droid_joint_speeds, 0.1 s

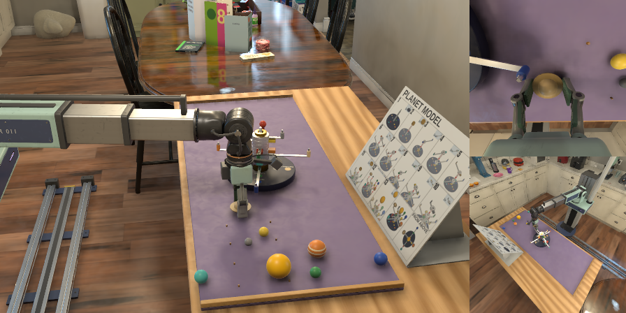R joints 12 90 135 137 0 -90 -12, 766 -153 25, 0 0 -100, 0 -100 0, 52. Torso joints 612. Camera 594 -1371 819, 12 88 -47, 99 -14 -2

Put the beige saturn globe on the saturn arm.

[0.00, 0.11, 0.002, 0.002, 0.00, -0.11, 0.00, 0.56, 0.001]
